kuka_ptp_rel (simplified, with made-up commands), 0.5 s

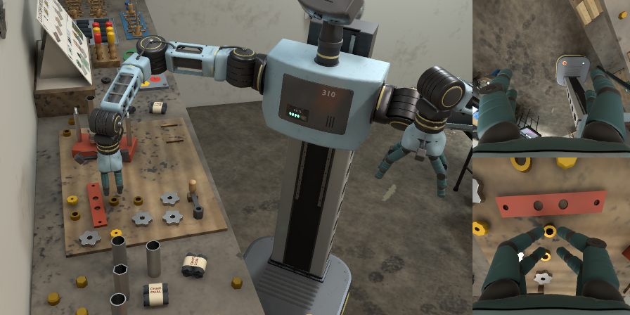R joints 92 85 -104 97 -91 79 -28, 419 -474 72, 0 0 -100, -77 -64 0, 17, tips 18 -17 131, 19 16 131, -19 16 131, -19 -17 131. L joints 138 66 -104 109 -61 112 -44, 377 294 364, 0 0 -100, 0 -100 0, 112, tips 19 66 131, 19 -66 131, -19 -66 131, -19 66 131. Torso joints 641. Base. Camera 1368 267 1051, -75 -29 -59, -40 91 6

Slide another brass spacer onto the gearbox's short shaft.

R: PTP_REL {A1 -1.33, A2 -0.83, A3 -0.83, A4 -0.61, A5 -0.67, A6 -2.15, A7 -0.11}
R: GRIP(17.7)
L: PTP_REL {A1 -0.04, A2 -0.06, A3 -0.02, A4 -0.08, A5 -0.02, A6 -0.02, A7 -0.04}
